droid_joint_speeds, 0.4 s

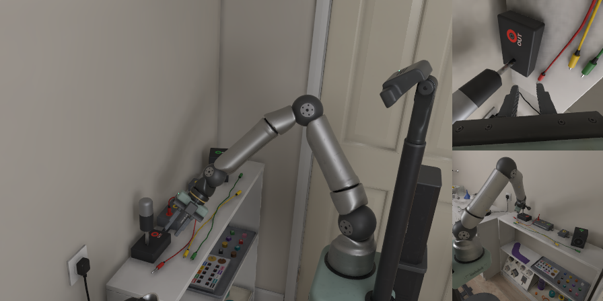R joints 32 33 45 113 29 14 47, 603 150 108, 44 51 -74, -80 -15 -58, 29. Torso joints 487. Camera 10 1392 1069, 29 -85 -44, -94 -33 3

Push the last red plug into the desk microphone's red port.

[-0.31, 0.17, -0.24, -0.22, 0.20, 0.28, 0.47, 0.73, 0.000]
